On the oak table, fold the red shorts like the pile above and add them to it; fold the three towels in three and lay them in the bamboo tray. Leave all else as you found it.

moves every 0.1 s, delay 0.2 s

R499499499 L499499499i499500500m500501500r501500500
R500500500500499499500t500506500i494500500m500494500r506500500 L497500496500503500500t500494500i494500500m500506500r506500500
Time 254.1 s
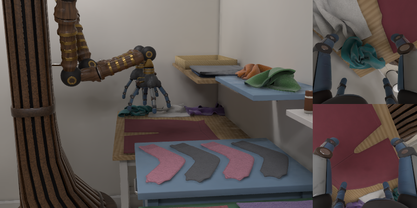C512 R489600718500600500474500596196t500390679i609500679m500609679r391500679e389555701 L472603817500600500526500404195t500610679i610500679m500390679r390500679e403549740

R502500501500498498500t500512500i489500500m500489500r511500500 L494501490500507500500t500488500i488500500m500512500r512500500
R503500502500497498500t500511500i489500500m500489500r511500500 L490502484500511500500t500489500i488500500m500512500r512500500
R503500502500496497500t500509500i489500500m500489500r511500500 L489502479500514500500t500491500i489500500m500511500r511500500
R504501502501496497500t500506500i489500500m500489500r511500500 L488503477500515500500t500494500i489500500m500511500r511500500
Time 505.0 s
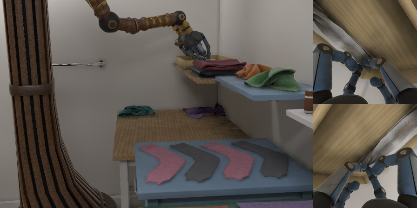C512 R570541772554583512583445508001t500494677i534500632m501515681r466500633e438488716 L565541825556583498417555492003t500506677i534500632m501484681r466500632e433488776

R496501498m499489493
hold
Rm499490494
hold
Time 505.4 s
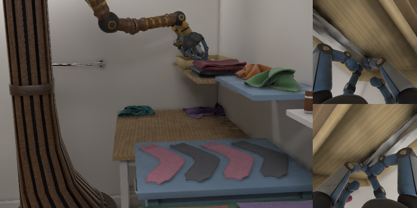C512 R568543772552585512584447509000t500496675i534500632m500511678r466500633e437488716 L563543825553585498416553492003t500506677i534500632m501484681r466500632e433488776

Rt500504497 Lt500511503m499493501
R499499499 Lt500512503
Lt500512503
Lt500512502m500493500
Lt500512501m500493500
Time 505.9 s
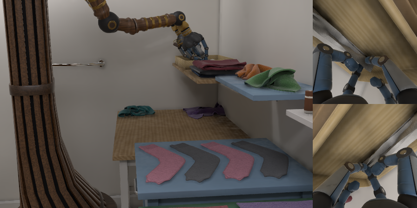C512 R568543772552585512584447509000t500496675i534500632m500511678r466500633e437488716 L563543825553585498416553492020t500518679i534500632m500478682r466500632e433488776

Lt500508500m500493500
Lt500502498m500495499
Lt500497497m500499498
Lt500496497m500501498
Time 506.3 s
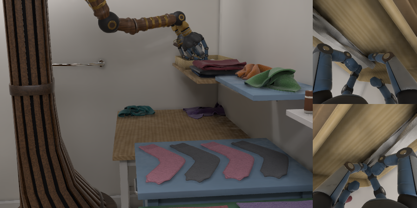C512 R568543772552585512584447509000t500496675i534500632m500511678r466500633e437488716 L563543825553585498416553492037t500528680i534500632m500471681r466500632e433488776

hold
hold
Rt500490503m500507501
Rt500488503
Rt500488503
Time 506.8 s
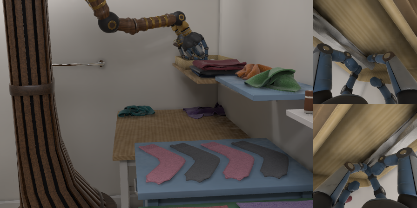C512 R568543772552585512584447509000t500496675i534500632m500511678r466500633e437488716 L563543825553585498416553492032t500524677i534500632m500472679r466500632e433488776

Rt500488502m500507500
Rt500488502m500507500
Rt500490501m500507500
Rt500497499m500507501
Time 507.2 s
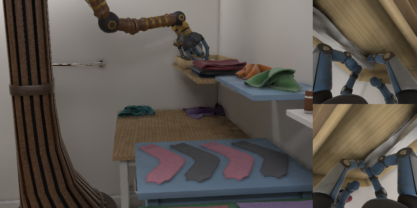C512 R568543772552585512584447509019t500480679i534500632m500518678r466500633e437488716 L563543825553585498416553492032t500524677i534500632m500472679r466500632e433488776

Rt500501497m500505501
hold
hold
hold
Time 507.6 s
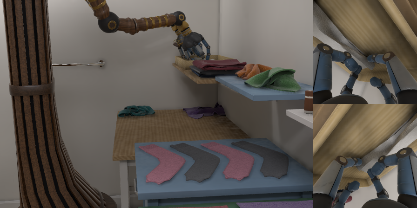C512 R568543772552585512584447509031t500475677i534500632m500526679r466500633e437488716 L563543825553585498416553492032t500524677i534500632m500472679r466500632e433488776

R498497499 L498498498
R496495498e500498505 L496495498
R494493498 L494492499
R492490498 L492490499e501499497
R491488497 L491488498
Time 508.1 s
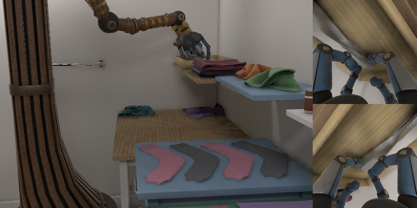C512 R567542772552585512584447509032t500476676i534500632m500527679r466500633e436488716 L562542825553585498416553492032t500524677i534500632m500472679r466500632e432489776

R491486497 L491486498
R491483497500500501500 L491483499
R490480497500500502500 L490479499499500502500
R489475497499500503500 L488475499499500503500
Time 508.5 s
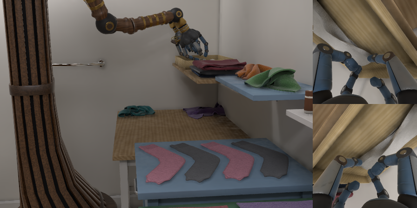C512 R563536771552585512584447509032t500476676i534500632m500527679r466500633e433490715 L558536825553584498416553492032t500524677i534500632m500472679r466500632e430490774

R488472497499500504500 L487472500500500504500
R487472496500501504500 L487473499500500504500
R486474495500501503500 L486474499499500504500
R485476495499500503500 L484476499
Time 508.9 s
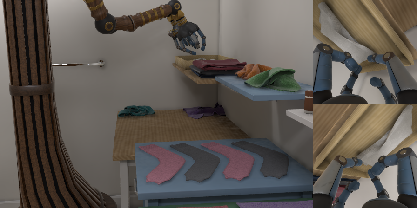C512 R559525770548587512587451509032t500476676i534500632m500527679r466500633e433489717 L553526825550587498414550491032t500524677i534500632m500472679r466500632e431489774

R484479495499500503500 L483478500500501503500
R482480495500500503500 L481480500500501503500e505497498
R480481495500500503500 L480480500500500503500
R480483494 L481482499
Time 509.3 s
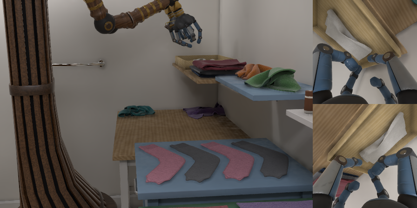C512 R552516769545589511588454509032t500476676i534500632m500527679r466500633e431490717 L546516825546589497412546492032t500524677i534500632m500472679r466500632e431489773

R482485494499501502500 L482485499499500502500
R487490495 L486489499499500502500
R492493497500500502500 L491493500500500502500
R496497498 L495497500
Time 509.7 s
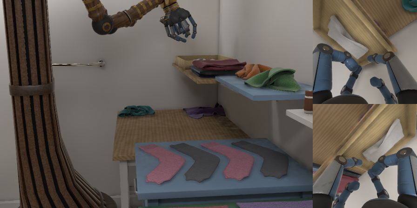C512 R545510767543590511589456509032t500476676i534500632m500527679r466500633e429491717 L539510825544590497411544491032t500524677i534500632m500472679r466500632e430490773

hold
hold
hold
R498498498
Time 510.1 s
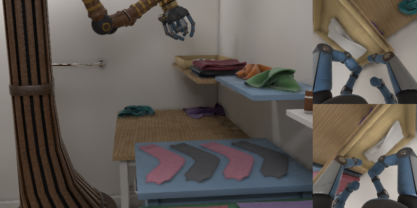C512 R543508767541590511590458509032t500476676i534500632m500527679r466500633e429490717 L537508826543590497410542491032t500524677i534500632m500472679r466500632e430490773

hold
hold
L499498498
hold
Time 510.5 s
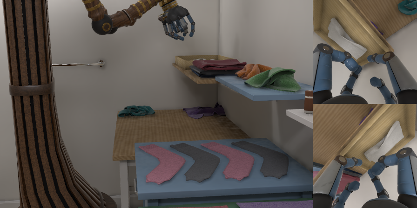C512 R542508766541590511590458509032t500476676i534500632m500527679r466500633e429490717 L537508826543590497410542491032t500524677i534500632m500472679r466500632e430490773

hold
hold
R502503500500500501500e503495506 L502502499
R506506501 L506505499499500501500
R511510503500500503500 L512510499499500503500
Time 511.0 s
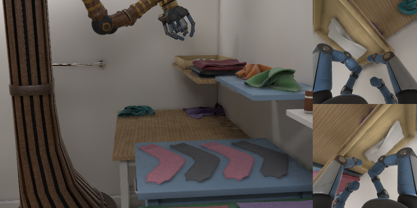C512 R543508766541591511590458509032t500476676i534500632m500527679r466500633e429490718 L537508826543590497410542491032t500524677i534500632m500472679r466500632e430490773

R516515504500500504500 L517514500499501504500
R519518505500500504500 L519518500498501505500
R519520504499500505500 L520519500498500505500
R517519504500500505500 L518519499499500504500
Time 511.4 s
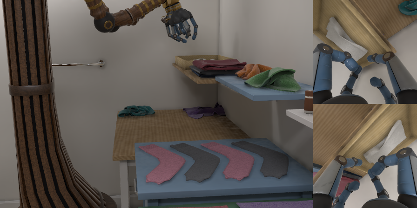C512 R548514768536593510592463509032t500476676i534500632m500527679r466500633e434486721 L543514826538592494408537491032t500524677i534500632m500472679r466500632e436485775

R515517503500500504500 L515518499499500503500
R512517501500500503500 L512517498499500503500
R510517501500500502500 L510516498499501503500
R510518501500500503500 L510516499499501503500
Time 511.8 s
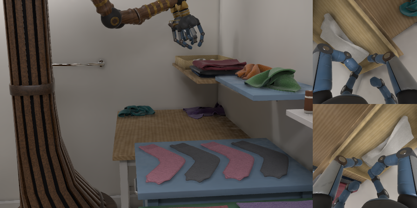C512 R556523771529595509595470509032t500476676i534500632m500527679r466500633e442481724 L551523826531595492405531490032t500524677i534500632m500472679r466500632e443480778

R510517501500500503500 L510518499499500503500
R509518500500500503500 L510518499499500502500
R508518501 L508517498499500502500
R506516500501500502500 L506515498
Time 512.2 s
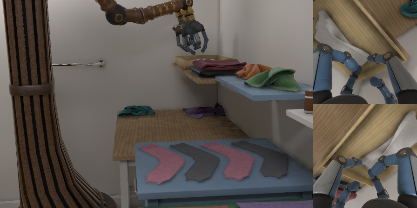C512 R561531772524597509596475509032t500476676i534500632m500527679r466500633e448477725 L556531826526596489404525491032t500524677i534500632m500472679r466500632e447476781

R503514499 L503514499500500501500
R502513498500500501500 L501515499500500501500
R500514499 L501514498500500501500
R500514499500500501500 L501513499
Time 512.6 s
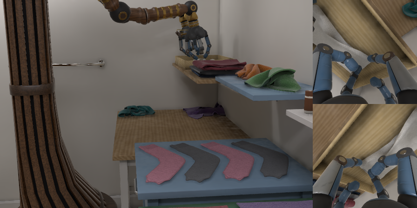C512 R564539772522597509597478509032t500476676i534500632m500527679r466500633e452475724 L559539826523596488403522491032t500524677i534500632m500472679r466500632e450473784

R500514498 L500512499500500500500
R500509498 L499509499
R499505499 L499505498500500500500
R499502499 L499502498
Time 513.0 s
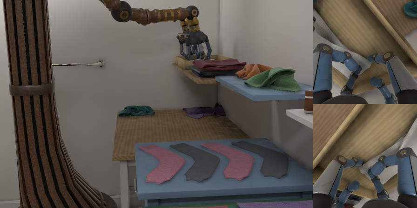C512 R564546772520598508597479509032t500476676i534500632m500527679r466500633e453474724 L559545826522597488403521491032t500524677i534500632m500472679r466500632e450473785

hold
hold
Lt500494502m500507500
Lt500494503
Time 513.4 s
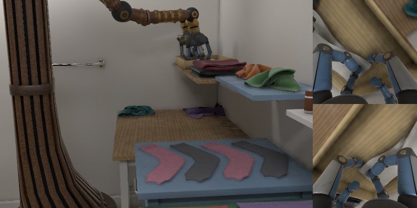C512 R565547772520598509597479509032t500476676i534500632m500527679r466500633e454474724 L559546826522597488403521491032t500524677i534500632m500472679r466500632e450473785

Lt500494503
Lt500490499m500507500
Lt500487496m500507500
Lt500488496
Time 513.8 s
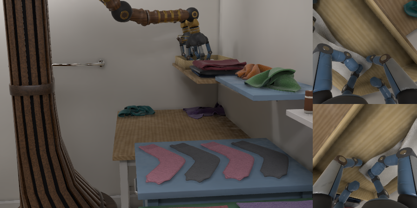C512 R565547772520598509597479509031t500476676i534500632m500526679r466500633e454474724 L559546826523597488403521491020t500518680i534500632m500478680r466500632e450472785

Lt500493497m500508498
Lm500510497
Lm500510496
Lm500511495
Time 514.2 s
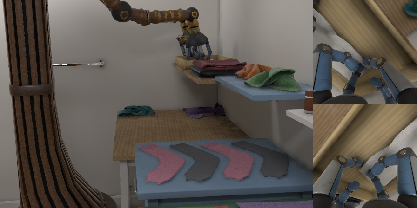C512 R564547772520598509597479509032t500476676i534500632m500527679r466500633e454474724 L559546826523597488403522491003t500506676i534500632m500483680r466500632e450473785

Lt500497498
hold
Rt500507502m500493500
Rt500506504
Rt500506503
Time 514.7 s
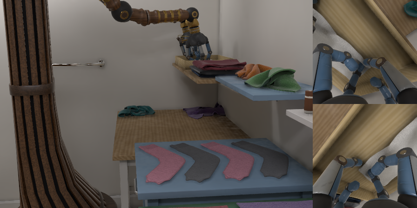C512 R565547772520598509597479509031t500476676i534500632m500526679r466500633e454474724 L559546826523597488403522491002t500507676i534500632m500485680r466500632e450473785

Rt500510499m500493500
Rt500512497m500493500
Rt500515494m500493499
Rm500491497
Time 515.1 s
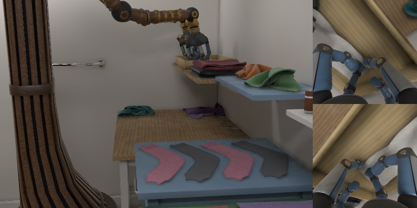C512 R565546772521597509597479509013t500488679i534500632m500520681r466500633e454474724 L559546826523597488403522491002t500507676i534500632m500485680r466500632e450473785

Rt500507496m499489496
Rm499489496
Rm499489495
Rm499488495
hold
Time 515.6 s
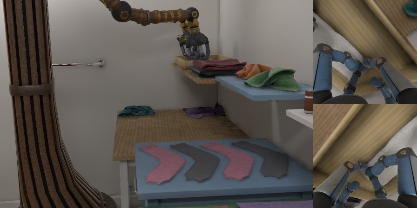C512 R565546772521597509597479509004t500492677i534500632m501516681r466500633e454474724 L559546826523597488403522491002t500507676i534500632m500485680r466500632e450473785

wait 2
R498499497 L498498500501500500500
R498498496 L498497500503499500500
R498498495500500499500 L497497500504499500500e502498496
R498497494 L497496500504499499500
R497496494499500499500 L497496501504499499500
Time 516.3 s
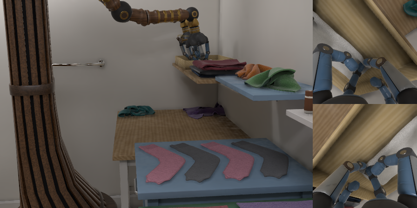C512 R564546772521597509597478509004t500492677i534500632m501515681r466500633e453475723 L559546827523597491403522491002t500507676i534500632m500485680r466500632e449473784

R498496494499500498500e500498503 L497496500504499499500
R499497495 L497497500504499499500
R498498496 L497497501
R498498496 L498498501502500500500
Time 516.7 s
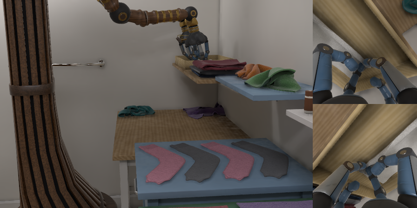C512 R564545770523597508597476510004t500492677i534500632m501515681r466500633e450476723 L558545827524597496403524491002t500507676i534500632m500485680r466500632e447476781

L499499500501500500500
R499499498 L499499499
hold
hold
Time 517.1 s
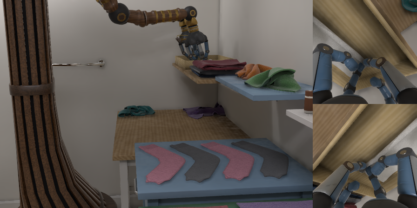C512 R564545769523597508597476510004t500492677i534500632m501515681r466500633e450477723 L558544828524597498403524491002t500507676i534500632m500485680r466500632e447476781

R499500498 L498500499
R499502499 L498502498
R499503499 L499503498
R499502499 L499502498
L499500499
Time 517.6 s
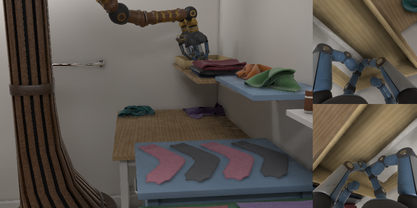C512 R564545769523597508597476510004t500492677i534500632m501515681r466500633e450477723 L558545828524597498403524491002t500507676i534500632m500485680r466500632e447476781

hold
hold
Lt500512503m500493501
hold
Lt500512502m500493501
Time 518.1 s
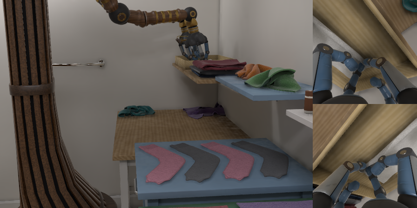C512 R564546769523597508597476510004t500492677i534500632m501515681r466500633e450477723 L558546828524597498403524491002t500507676i534500632m500486680r466500632e447476781

Lt500512502m500493500
Lt500511501m500493500
Lt500506500m500493500
Lt500500498m500495500
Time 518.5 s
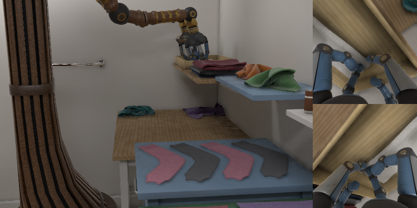C512 R564546769523597508597476510004t500492677i534500632m501515681r466500633e450477723 L558546828524597498403524491025t500523680i534500632m500479680r466500632e447476781

Lt500496497m500498499
Lm500499499
Lt500499499
hold
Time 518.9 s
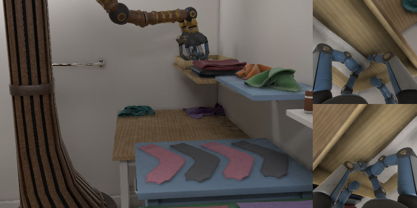C512 R564546769523597508597476510004t500492677i534500632m501515681r466500633e450477723 L558546828524597498403524491031t500524677i534500632m500474679r466500632e447476781

hold
Rt500488503m499507501
hold
Rt500488502
Rt500488502m499507500
Rt500489501m500507500
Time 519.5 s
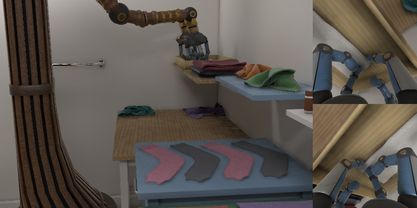C512 R564546769523597508597476510020t500481680i534500632m500520681r466500633e450477723 L558546828524597498403524491032t500524677i534500632m500473679r466500632e447476781

Rt500494500
Rt500491500m500507500
Rt500490500m500504499
Rt500491500m500502499
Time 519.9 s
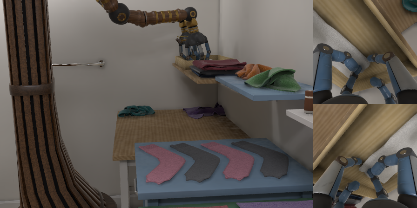C512 R564546769523597508597476510034t500472680i534500632m500526681r466500633e450477723 L558546828524597498403524491032t500524677i534500632m500473679r466500632e447476781

Rt500498498m500500499
Rt500508495
Rt500518492
Rt500514495
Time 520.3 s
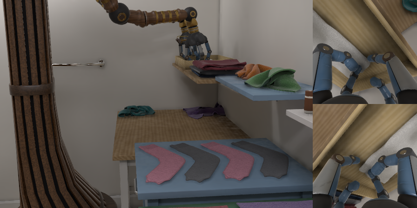C512 R564546769523597508597476510039t500469677i534500632m500527679r466500633e450477723 L558546828524597498403524491032t500524677i534500632m500473679r466500632e447476781

Rt500507497
R498495499500500499500t500500499 L498495498
R497490499t500498500 L497490498500500499500
R496484498501500499500t500498501 L496483498
